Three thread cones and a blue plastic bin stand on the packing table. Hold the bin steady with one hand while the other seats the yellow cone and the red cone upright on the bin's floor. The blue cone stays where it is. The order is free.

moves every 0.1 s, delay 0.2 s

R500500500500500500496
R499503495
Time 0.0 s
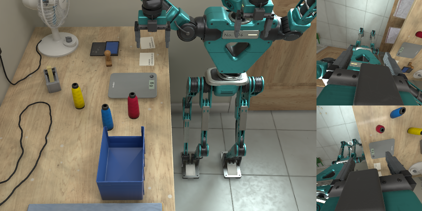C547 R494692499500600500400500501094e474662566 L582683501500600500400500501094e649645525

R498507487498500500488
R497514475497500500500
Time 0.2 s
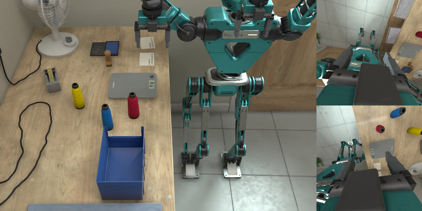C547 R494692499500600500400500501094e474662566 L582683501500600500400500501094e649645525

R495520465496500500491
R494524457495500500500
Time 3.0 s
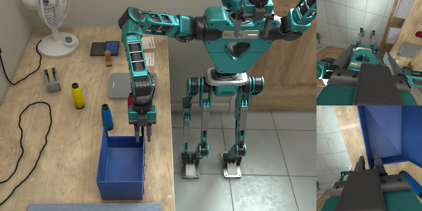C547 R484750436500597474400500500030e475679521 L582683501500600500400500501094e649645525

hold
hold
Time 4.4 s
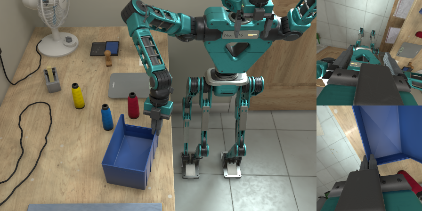C547 R497750444491597475406500533007e478673523 L582683501500600500400500501094e649645525

R519500498500518500500e511501486
R519499497500517500500e511502486
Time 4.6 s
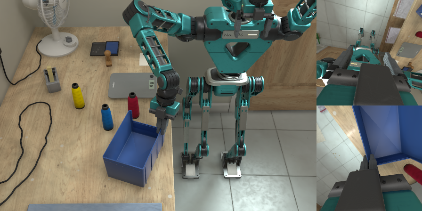C547 R502750444488597477411500545007e479672521 L582683501500600500400500501094e649645525

R516499496500516500500e509503487
R512499496500514500500e507505488
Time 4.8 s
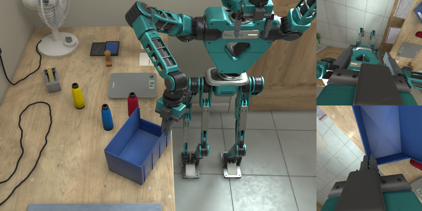C547 R506750444485597479418500557007e482672518 L582683501500600500400500501094e649645525

R509499497500511500500e504506492
R506499498500508500533e502505494
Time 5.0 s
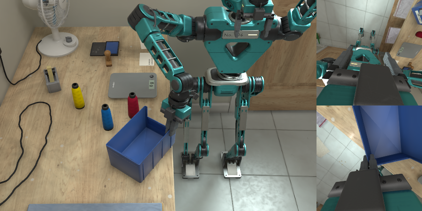C547 R509750443483597481425500566007e484673515 L582682501500600500400500501094e649645525

R504499499500504500500
hold
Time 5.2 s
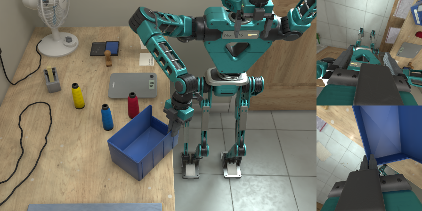C547 R511750442481597482430500572007e485674513 L582683501500600500400500501094e649645525

hold
hold
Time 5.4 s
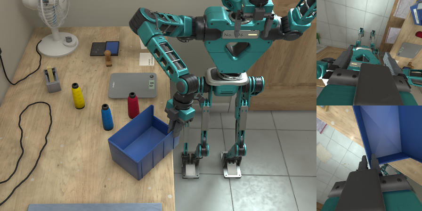C547 R512749442481597483432500573019e486675512 L582683501500600500400500501094e649645525

hold
hold
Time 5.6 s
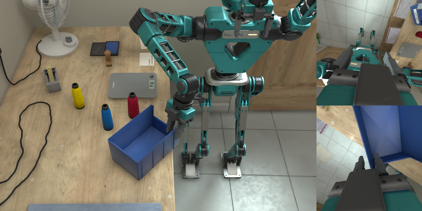C547 R512750442481597483432500573037e486675512 L582683501500600500400500501094e649645525

hold
R500490500 L495504495497501501500
R499479501 L489509490494503502493
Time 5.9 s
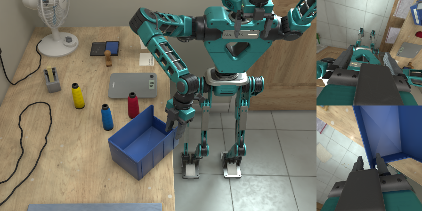C547 R512750442481597483432500573040e486675512 L582683501500600500400500501094e649645525

R495466505e492495512 L482515484490505503500
R490459511500501499506e485498517 L476520479487506505488
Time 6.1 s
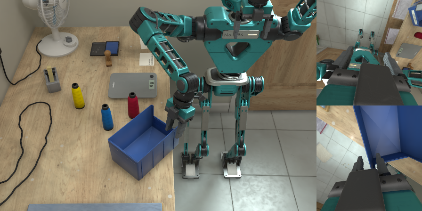C547 R512746442481597483432500573040e486674512 L580684499499600497400499502094e649645525

R481462521501505497500e481498524 L473523476486507506500
R474470530503509496510e477500530 L472523474485508506495
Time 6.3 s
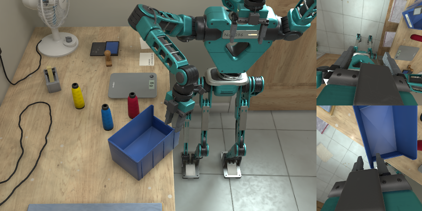C547 R510738444481597482432500573040e484673515 L576688495496599489400496507086e648645524

R469482536504511495500 L472523474484508506500
R466493540505511494506 L471523475484507506495
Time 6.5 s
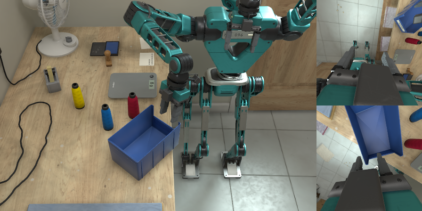C547 R506730449483597484435501576050e480672520 L570693490490597478401493513078e646646523

R464500541505511494500 L471522475484507506500
R464502541504511494507 L471522474484508506495e484501499
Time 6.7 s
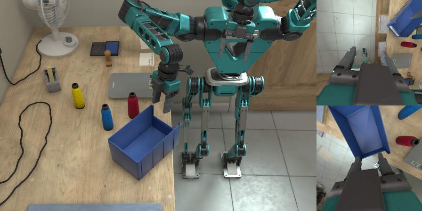C547 R499727458486598488442502582057e474674527 L563698484484593468402490520073e644647522

R464504541504511494500 L471522474484508506500
R465506541505511494504 L471521475484507506494
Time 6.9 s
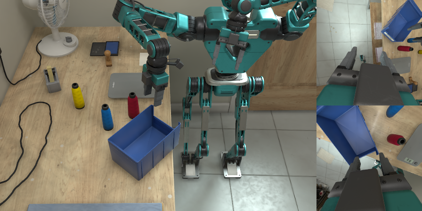C547 R491727467490599492449502586063e468678536 L557703479478588458404488526068e641647521

R468511537505511495500 L472522475485507506500
R472515532504509496500 L472522475484508506495e476506498
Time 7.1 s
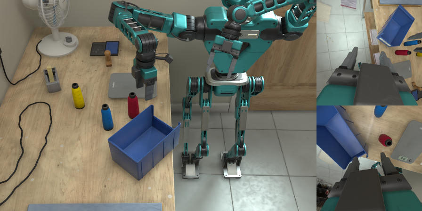C547 R483727476495600495457502590069e462685544 L550708473471581449407488534063e637648521

R481517522502505498500 L472521475484507506500e477512490
R490517511 L472521476485507506495e480519480
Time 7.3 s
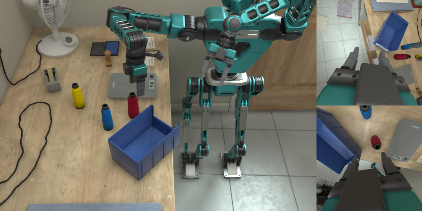C547 R476730484499600498464501593069e457695551 L544713468465573442409488540057e631649520

R496511504 L472521475484508507500e484527471
L471521476484508507495e489536463
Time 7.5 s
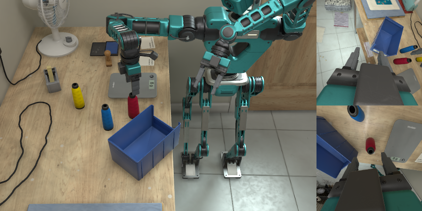C547 R473734488500600499466501594069e455705554 L537718463458565436412489547052e626651518

R500500500501500500500 L471520476484507506500e492545459
L471519476484507507496e492550463
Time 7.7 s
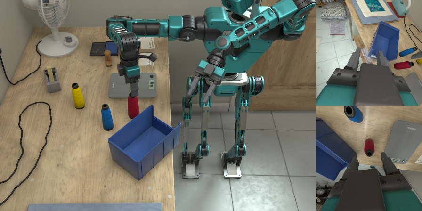C547 R472736489500600499466501594069e455708555 L531722458451555432416491554047e622657512

L472519478485507507500e491550470
L475517480486506506500e493550475
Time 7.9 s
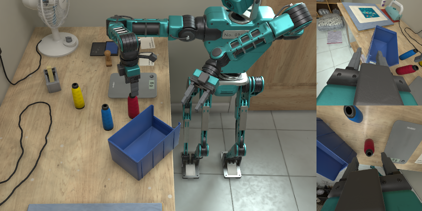C547 R472735489500600500466500594069e455708555 L524727453445544429420494559042e620666503

L482513485489505504500e494540483
L489509489492503503500
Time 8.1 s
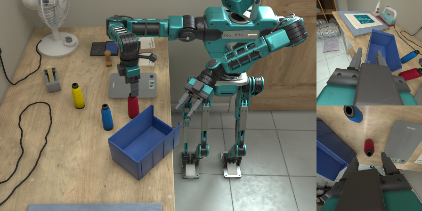C547 R472735489500600500466500594069e455708555 L518731448439534428423497564042e618677497

L495503494
L499501498499500501497
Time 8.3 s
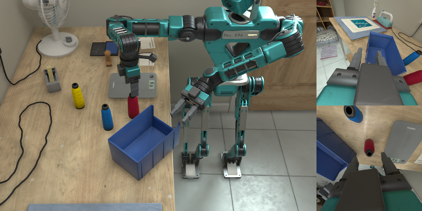C547 R472736489500600500466500594069e455708555 L514734445436527428426499567042e616687493

L500500500
hold
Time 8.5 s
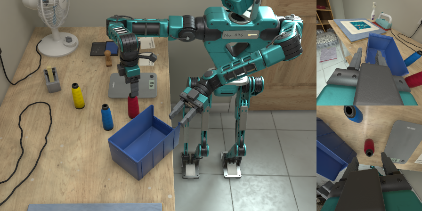C547 R472735489500600500466500594069e455708555 L513734445435524428426500567042e615689492

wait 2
R500508500500500500497 L495505494e498511497
R500516500 L491511489500500500497e495522495
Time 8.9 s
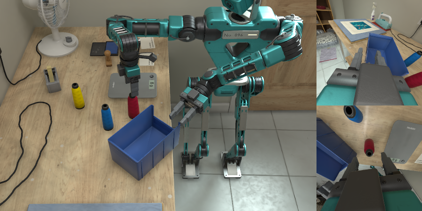C547 R472735489500600500466500594069e455708555 L513735445435524428426500567039e615690492

R500526500 L489515487e492521498
R500532500 L489514488e490520500
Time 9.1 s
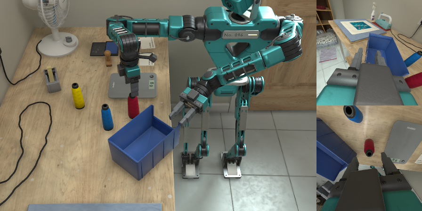C547 R472737489500600500466500594069e455709555 L513735444435524428426500567039e615692491

R500531500 L491511490500500500488e492518500
R500526500 L494508492e495514500
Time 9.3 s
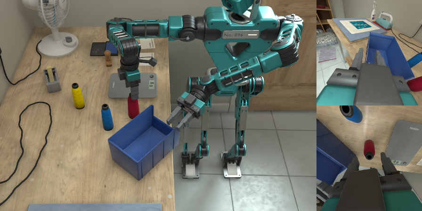C547 R472742489500600500466500594066e455712556 L510739441435524428426500567036e613697491

R500520500 L497504496
R500515500500500500497
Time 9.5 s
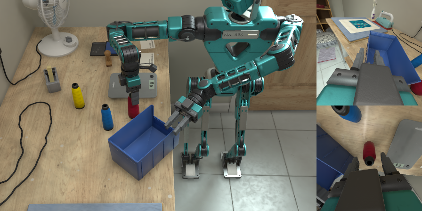C547 R472749489500600500466500594066e455717557 L508741438435524428426500567027e611701491

R500508500 L500500500
R500502500
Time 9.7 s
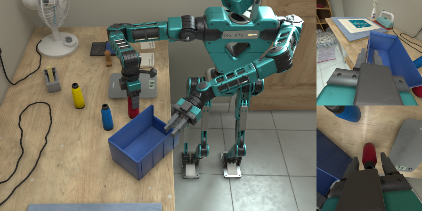C547 R472754489500600500466500594066e455719557 L507742437435524428426500567024e610703491

hold
R500500500500500500460 L500500500500500500476
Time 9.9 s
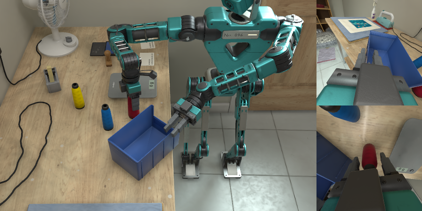C547 R472756489500600500466500594063e455720558 L507742437435524428426500567024e610703491

R500500500500500500460
R500500500500500500460
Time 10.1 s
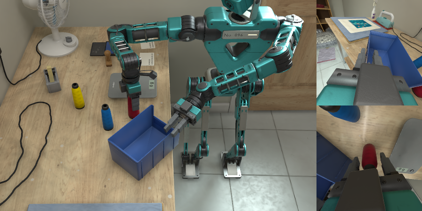C547 R472756489500600500466500594063e455721558 L507742437435524428426500567024e610703491

R500500500500500500460
R500500500500500500490
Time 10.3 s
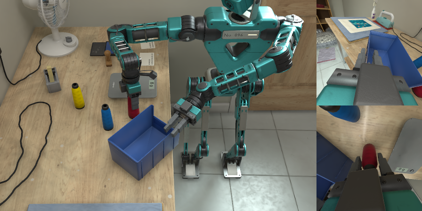C547 R472756489500600500466500594046e455721558 L507742437435524428426500567021e610703491

R500500500500500500490
R500499500500500500490
